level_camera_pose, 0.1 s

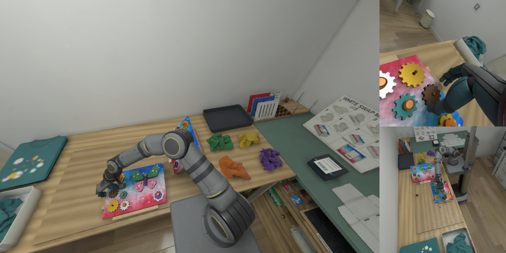R -396 684 204, 0 100 0, -90 0 -43, 50, tips 13 8 105, 18 70 106, 3 70 105. Base. Camera 748, 0 72 69, 100 0 0
R401671301500600500410500457050t500500500i500500500m500500500 B500500500

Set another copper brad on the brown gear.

R401671301500600500410500457046t500503500i500498500m500497500
